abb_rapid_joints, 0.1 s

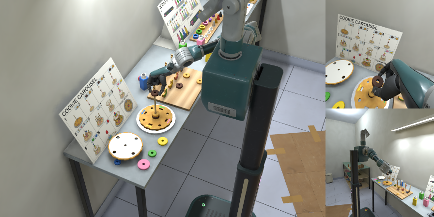R joints 1 63 -32 126 30 -44 67, 421 -160 188, 2 42 -91, 100 -5 0, 21, tips 15 22 124, 15 70 125, 7 45 64, -10 43 56, -22 42 51. Torso joints 869. Base. Camera -202 1114 1530, 29 -63 -72, -92 -40 -2
MoveAbsJ [1.1,63.2,-32.1,125.9,30.4,-44.1,67.0], vmax, fine, tool0;
g_MoveTo 20.5;
Set_thumb [15.0,21.9,124.1];
Set_index [15.3,69.7,124.9];
Set_middle [6.6,45.1,63.6];
Set_ring [-10.1,42.9,56.1];
Set_little [-21.8,41.8,50.9];
Set_torso [868.5];
Set_base [0.0,0.0,0.0];

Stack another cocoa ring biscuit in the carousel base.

MoveAbsJ [1.4,62.3,-32.3,126.0,29.8,-44.7,67.0], vmax, fine, tool0;
g_MoveTo 5.2;
Set_thumb [15.8,28.2,123.0];
Set_index [16.0,63.5,124.1];
Set_middle [6.6,44.4,62.9];
Set_ring [-10.2,42.9,55.8];
Set_little [-21.0,41.0,51.7];
